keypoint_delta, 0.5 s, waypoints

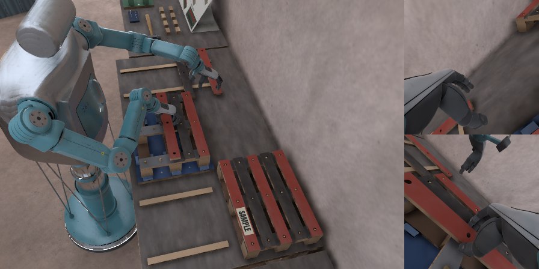R -100 1120 963, 0 100 0, 97 0 24, 40, tips 15 17 124, 21 72 126, 4 72 125. L 88 1097 1169, 0 100 0, -97 0 -23, 69, tips 15 -5 124, 21 -89 126, 4 -88 126. Base. Camera 1245, 4 78 63, 100 -5 0

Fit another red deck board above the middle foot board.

R500511499514499505483500498t501518497i500488497m500493498 L500500500495500499504500501t500500500i500500500m500500500 B500500500
